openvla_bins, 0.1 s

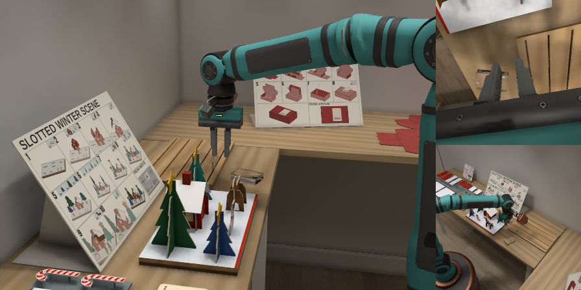R 7 17 1278, 0 94 33, -98 -7 18, 22. Base. Camera 548, 0 -94 -33

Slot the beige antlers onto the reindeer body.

124 127 145 128 128 128 50 128 128 128
